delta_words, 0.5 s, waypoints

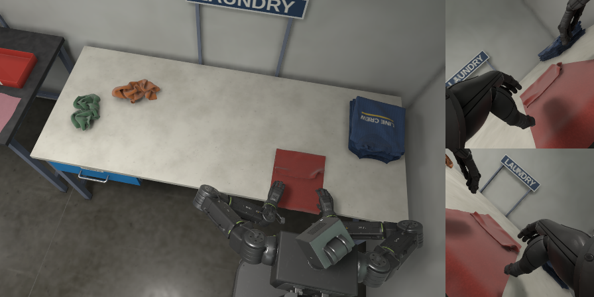R 497 1579 534, -5 82 57, -7 -57 82, 59, tips 12 3 105, 18 75 106, 3 76 105, -11 76 103, -23 77 91. L 312 1579 568, 25 82 52, -36 57 -74, 60, tips 12 -3 105, 18 -75 105, 3 -76 105, -11 -76 102, -23 -77 91. Base. Camera 2467, 2 89 45, 100 -2 0

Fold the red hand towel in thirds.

R right 0 open 1t500500500i500500500m500499500r500500500l500500500 L right 0 tipaway 0 open 1t500500500i500500500m500500500r500500500l500501500 B413501501
